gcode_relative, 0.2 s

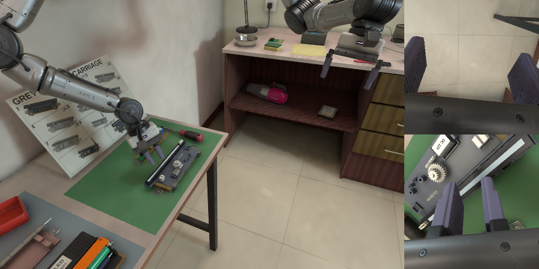R 233 -243 75, 31 21 -93, -6 -97 -24, 24. L 524 195 323, 6 -33 -94, -91 -40 8, 94. Base. Camera 847 -447 621, -68 42 -60, 55 83 -4

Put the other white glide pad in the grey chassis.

T1 G91 G1 X-28.0 Y3.3 Z1.2 A0.3 B8.8 C-15.8 S32.5
